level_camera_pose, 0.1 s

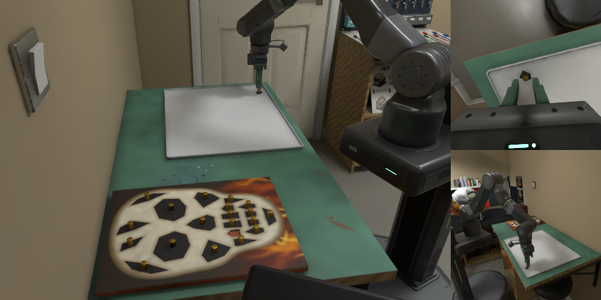R 125 527 1392, 0 100 0, -1 0 -100, 27. Base. Camera 571, 0 51 86, 100 0 0
R531632598500600500499500400027 B500500500

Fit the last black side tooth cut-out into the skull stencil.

R531635598
